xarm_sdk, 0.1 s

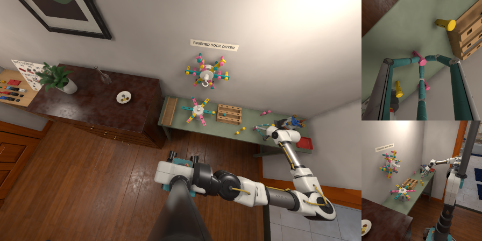R 505 -570 858, 45 18 -88, 81 34 48, 16, tips 0 -12 199, 14 8 199, -13 8 199. Base. Camera 60 -1 1854, 35 8 -93, 21 -98 -1
arm.set_servo_cartesian([504.7, -570.1, 858.4, 151.1, 0.1, 112.5])
arm.set_gripper_position(79)
arm.move_thumb(0.0, -12.0, 198.5)
arm.move_index(14.1, 8.4, 198.8)
arm.move_middle(-13.2, 7.5, 198.9)
base.move(0.0, 0.0, 0.0)

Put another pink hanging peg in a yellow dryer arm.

arm.set_servo_cartesian([504.8, -570.1, 858.6, 151.1, 0.1, 112.5])
arm.set_gripper_position(3)
arm.move_thumb(0.0, 5.7, 192.3)
arm.move_index(-9.9, -5.3, 189.1)
arm.move_middle(11.0, -5.8, 188.5)
base.move(0.1, -0.2, 0.0)
